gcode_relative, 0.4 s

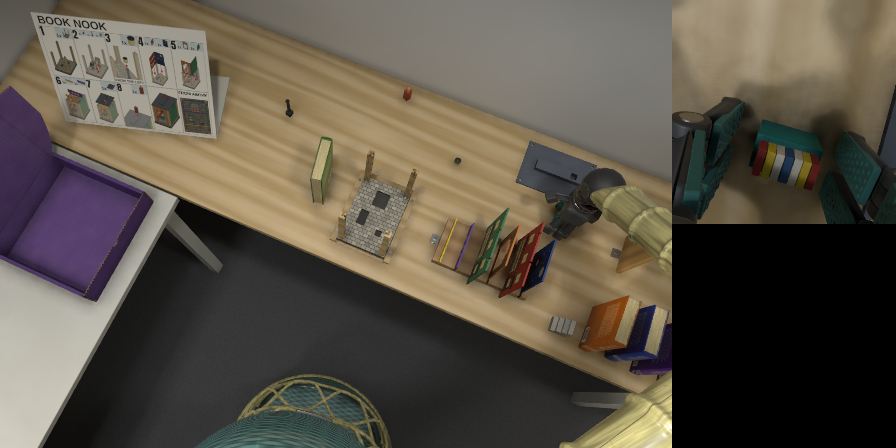R 797 -463 28, 0 0 -100, 96 -30 0, 64. Base. Camera 251 -23 1332, 28 8 -96, 27 -96 0

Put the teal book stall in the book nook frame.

G91 G1 X-0.3 Y0.0 Z-0.1 A0.1 B0.0 C0.0 S29.1
